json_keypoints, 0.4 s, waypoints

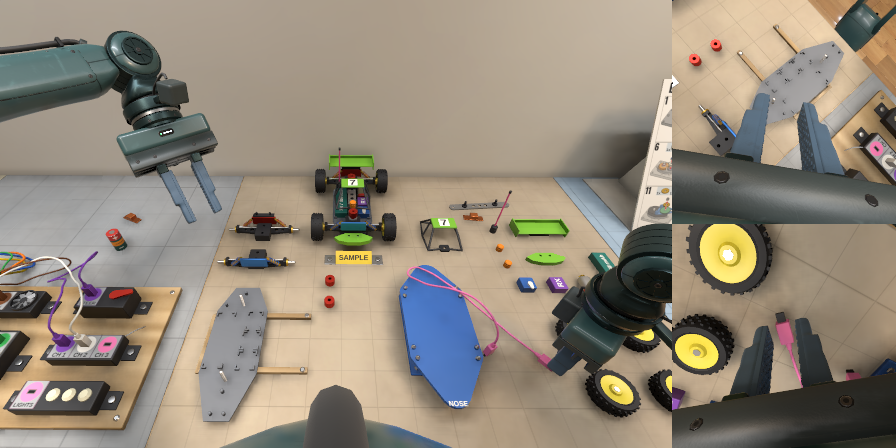R 323 -323 836, -1 -1 -100, -63 77 0, 21. L 465 189 993, -51 -39 -76, -61 79 0, 26. Base. Head 0 43. Camera 112 0 1295, 73 0 -68, 0 -100 0
{"right": {"points": [323.6, -321.6, 956.2, 335.9, -338.4, 836.3, 310.0, -306.7, 836.2]}, "left": {"points": [526.3, 236.1, 1084.4, 451.0, 206.9, 992.7, 478.9, 170.5, 992.9]}, "base": [0.0, 0.0, 0.000], "head": [0.000, 0.752]}

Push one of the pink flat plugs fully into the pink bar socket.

{"right": {"points": [321.3, -326.1, 935.5, 334.1, -342.5, 815.5, 307.3, -311.5, 815.4]}, "left": {"points": [526.8, 235.2, 1084.5, 451.2, 206.9, 992.8, 478.7, 170.2, 993.0]}}
